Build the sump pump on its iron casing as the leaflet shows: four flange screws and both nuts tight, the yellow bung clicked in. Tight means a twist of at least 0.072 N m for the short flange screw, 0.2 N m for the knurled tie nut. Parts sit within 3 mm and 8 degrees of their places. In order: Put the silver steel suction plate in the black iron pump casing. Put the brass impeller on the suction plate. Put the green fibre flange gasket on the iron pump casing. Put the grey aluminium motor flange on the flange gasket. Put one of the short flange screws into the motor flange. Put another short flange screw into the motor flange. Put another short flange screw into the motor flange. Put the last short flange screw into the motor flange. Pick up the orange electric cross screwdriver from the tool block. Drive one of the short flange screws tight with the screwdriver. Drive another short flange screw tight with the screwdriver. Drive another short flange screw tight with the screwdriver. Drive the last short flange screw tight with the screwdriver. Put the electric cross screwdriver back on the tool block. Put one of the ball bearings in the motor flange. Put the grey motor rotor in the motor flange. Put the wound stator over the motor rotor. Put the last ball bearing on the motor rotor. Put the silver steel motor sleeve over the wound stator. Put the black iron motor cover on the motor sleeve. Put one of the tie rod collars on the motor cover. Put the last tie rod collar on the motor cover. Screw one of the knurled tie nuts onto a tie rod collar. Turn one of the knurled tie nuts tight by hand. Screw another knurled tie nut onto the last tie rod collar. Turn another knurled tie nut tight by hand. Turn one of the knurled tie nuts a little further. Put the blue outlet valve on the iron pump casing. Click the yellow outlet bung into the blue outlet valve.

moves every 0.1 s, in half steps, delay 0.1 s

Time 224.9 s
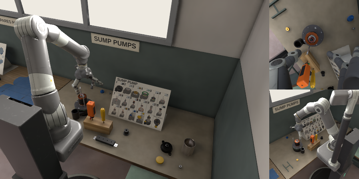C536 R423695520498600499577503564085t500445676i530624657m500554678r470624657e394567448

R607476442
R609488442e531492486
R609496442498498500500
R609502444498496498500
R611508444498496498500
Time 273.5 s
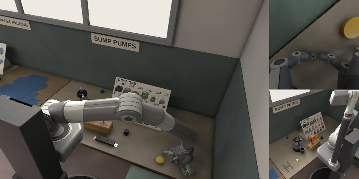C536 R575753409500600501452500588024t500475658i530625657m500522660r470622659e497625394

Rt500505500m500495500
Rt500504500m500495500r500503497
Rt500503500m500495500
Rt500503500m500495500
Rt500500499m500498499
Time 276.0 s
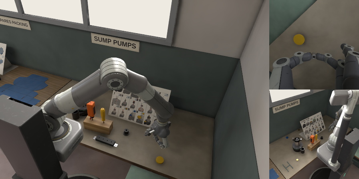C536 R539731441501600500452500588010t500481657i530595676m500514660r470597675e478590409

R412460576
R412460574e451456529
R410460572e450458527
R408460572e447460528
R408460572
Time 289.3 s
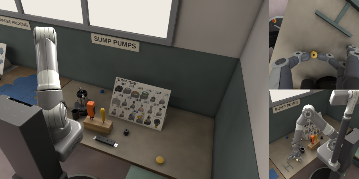C536 R368751504500600500490500599018t500478658i530607670m500519660r470607670e390589479

R500484498i500496502r500492505
R502464500i500496502r500492504
R508434502i500496502r500496502e548458463
R518408502i500496502r500497501e564442443
R528390503500502500500i500496502r500497501
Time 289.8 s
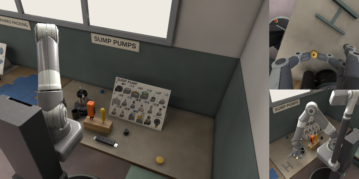C536 R370737504500600501490499599018t500477658i530601674m500519660r470598675e399579470

R536384503498504500500
R544386507498510502500i500497501r500498501
R553388512498518502500
R564394519498524500500i500497501
R573404523498528500500
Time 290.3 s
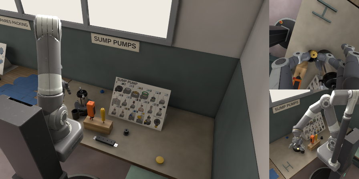C536 R383706506500600501503499600018t500477658i530596676m500519660r470595676e410564444

R586424529498534500500
R598446532498538500500
R600476530498534500500
R589502526500528500500
R568516518500520498500
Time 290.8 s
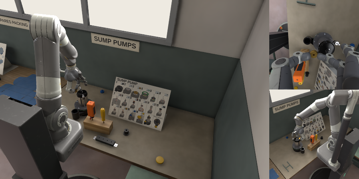C536 R408695514499600500533500594018t500477658i530595676m500519660r470595676e414563438

R547520511500510498500
R524522503
R508518502
R502510500
hold
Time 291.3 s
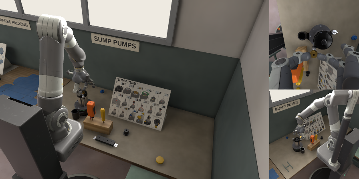C536 R415700516500600500537500593018t500477658i530595676m500519660r470595676e417564442

R500500498
hold
hold
hold
R500502502500502500500
R500506502
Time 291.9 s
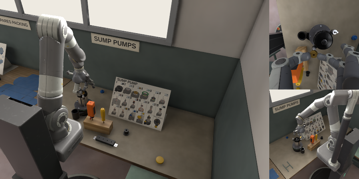C536 R415700515500600500538500593018t500477658i530595676m500519660r470595676e417564442

R500508502
R500510500
R500510498
R500510500
R500510500
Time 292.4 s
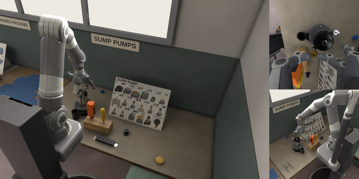C536 R415703516500600500538500592018t500477658i530595676m500519660r470595676e417565444

R500510500
R500508500
R500506500
R500504500
hold
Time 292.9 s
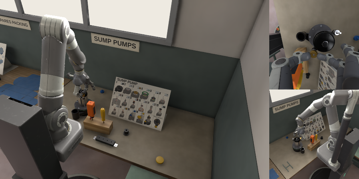C536 R415704516500600500538500592018t500477658i530595676m500519660r470595676e418566446

hold
R500502500500544500500
R500502500500588500500
R500502500500602500500
R500502498500604500500
R500502498500604500500
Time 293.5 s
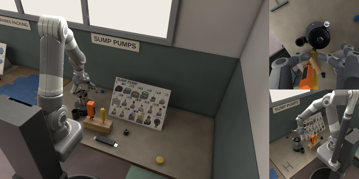C536 R415704515500600500585500553018t500477658i530595676m500519660r470595676e415565446

R500502498500602500500
R500502498500602500500
R498502498500604500500
R498502498500576500500
R500502500500532500500
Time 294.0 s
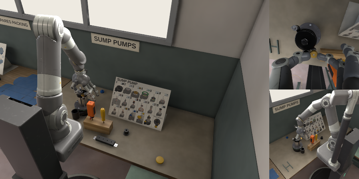C536 R415705515500600500592500460018t500477658i530595676m500519660r470595676e411565446

hold
R500502500500500500500
hold
Rt500502499m500496499
R498504500500498500500t500499500m500500501
R500504500500472500500t500498500m500502500
R500502500500436500500t500497500m500503500
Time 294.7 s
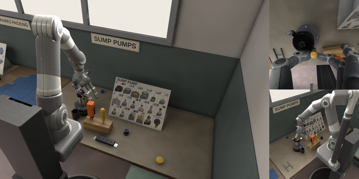C536 R415705515500600500592500461019t500477658i530595676m500519660r470595676e411565446

R500502500500414500500t500498500
R500500500498408500500i500508496m500502500r500509496
R500500502498406500500i500519490r500517491
R500500502500406500500t500501500i500520488r500522486
R500500502500408502500i500515490r500518487
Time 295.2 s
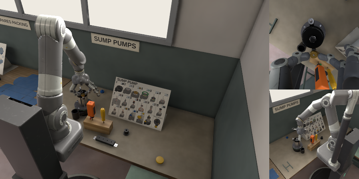C536 R415705516500600500589500546024t500475658i530613667m500522660r470610668e414565446

R500498500500408500500i500510492r500512490e523502498
R500500500500408500500i500511491r500508494
R500500500500408500500
R498500502500434500500
R500500500500472500500r500501499
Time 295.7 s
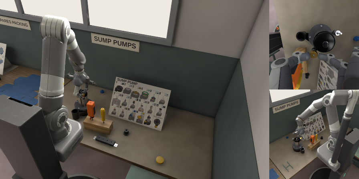C536 R415705516500600500527500596023t500476658i530624658m500522660r470624657e419566446

hold
hold
R500500500m500499500
Rt500505500m500495500
R500500500500508500500
R500500500500540500500t500499500m500495500
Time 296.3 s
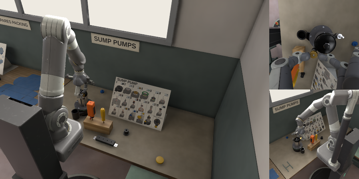C536 R415705516500600500526500597019t500477658i530624657m500520660r470625657e419566446

R502500500500574500500t500500499m500498498r500499501
R500500500500590502500t500502498i500498502m500495497r500495504
R500502498500594500500t500503498i500495504r500493506
R500502498500594500500t500504499i500494505r500492506
R500500498500592500500i500494505r500492506
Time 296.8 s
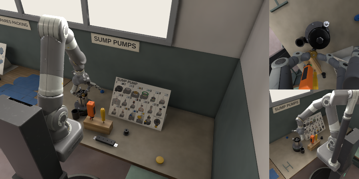C536 R415705516500600500585500553018t500477658i530621661m500519660r470620661e415565446

R500500498500592500500t500503499i500493505r500492506
R500502498500592500500r500493505
R500502498500592500500t500504498i500495504m500494498r500493505
R498502498500586500500i500493505m500494497r500493504
R498502498500552500500t500505498m500493497r500493504
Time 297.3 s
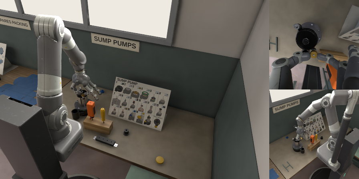C536 R415705515500600500594500467018t500477658i530613667m500519660r470608669e411565446

R498502498500516500500i500496502m500492497r500493504
Ri500496502r500492504
Ri500495503
Rt500504498m500494498r500497501
Rt500501499i500501500m500498499r500502499
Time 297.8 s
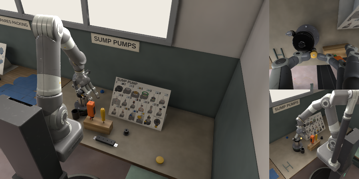C536 R415705515500600501588500453018t500478658i530604672m500519660r470598675e411565446

R500502500498492500500t500499500i500503498m500501500r500504498
R500502500498458500500t500498500i500503498m500502500
R500500500500424500500t500498500
R500500500502410500500t500498500m500502500
R500500502500408500500t500499500i500502499r500502499
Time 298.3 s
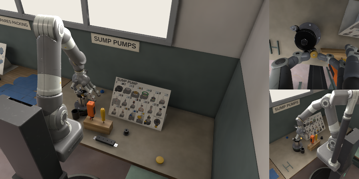C536 R415705515500600500600500491021t500476658i530606671m500521660r470601673e413565446

R500500502500408500500i500508495m500501500r500510494
R502500502500406500500i500512491r500516490
R500498500500408500500r500517489
R500498500500408500500i500509493r500512491
R500500500500408500500i500507494r500507494
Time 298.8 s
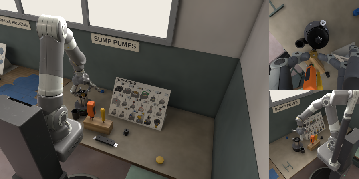C536 R415705516500600500569500573023t500475658i530617663m500522660r470619662e416565446

R500500500500414500500t500501500i500505495r500503497e520502500
R500500500500448500500i500503497r500503497
R500500500500484500500r500503497
hold
Rr500503497
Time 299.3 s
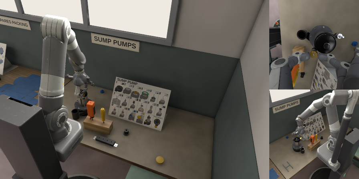C536 R415705516500600500524500597022t500476658i530624657m500522660r470618663e419566446

Rt500504500m500496500r500507494
Rt500505500m500495500
R500500500500508500500
R502500502500540500500t500500499m500499499
R502502502500574500500t500501498i500497503m500496498r500501499
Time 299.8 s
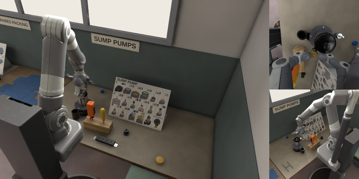C536 R415705515500600500531500595018t500478659i530625657m500519660r470623659e418566446

R500502500500590500500t500502498i500494505m500496498r500497502
R500500500500594500500t500503499i500493506r500495504
R500500500500594500500i500492506m500496499r500496503
R500500500500592500500t500504499i500492506r500499501
R500502500500592500500i500492506r500501499
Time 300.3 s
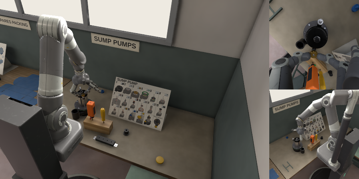C536 R415705515500600500593500537018t500478658i530616664m500519660r470614666e414565446

R500502498500592500500t500504498i500492505m500495498r500501499
R500502498500592500500i500492505m500494498r500499501
R498502498500586500500t500505498i500493504m500493497r500494504
R500502500500554500500i500492505r500493505
Ri500492504
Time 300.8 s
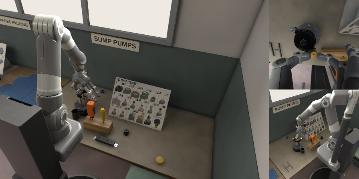C536 R415705515500600500590500456018t500478658i530605671m500519660r470611668e411565446

R500502500i500493503r500495503
hold
Rt500504498i500498501m500494498r500499501
Rt500501499i500501500m500498499r500502499
R500502500500490500500t500499500i500502499m500501500r500502499
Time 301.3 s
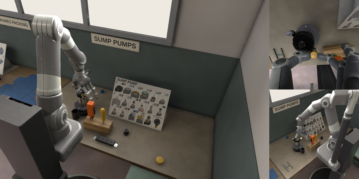C536 R415705515500600500588500453018t500478658i530596675m500519660r470607671e411565446

R500502500500458500500t500498500i500502499m500502500
R500502500500424500500t500497500m500503500r500502499
R500500500500410500500m500502500r500501499
R500500502500408500500t500499500
R500500502500408500500i500511494r500507495
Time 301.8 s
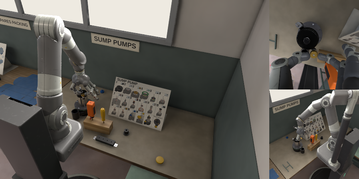C536 R415705515500600500600500509023t500475658i530598674m500521660r470607671e413565446

R502500500500408500500i500516491r500511492
R500498500500408500500i500516490r500511492
R500498500500406500500i500514490r500509492
R500500502500408500500i500511492r500507494e521502498
R500500502500414500500r500505496
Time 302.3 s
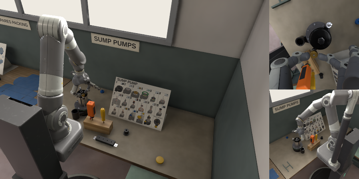C536 R415705515500600500554500584023t500475658i530619662m500521660r470619662e417566446

R500500500500448500500i500503497
R500500500500484500500i500502498
Ri500504497
R500500500
Rt500505500i500502498m500496500
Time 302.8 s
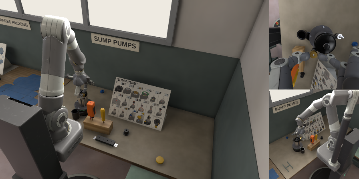C536 R415705516500600500524500597023t500475658i530623658m500521660r470624657e419566446

Ri500501499
R500500500500508500500t500505500m500496500
R502500500500542500500t500500499m500499499
R502502500500574500500t500502498i500497503m500496498r500498502
R500502500500590500500i500493506m500496498r500495505
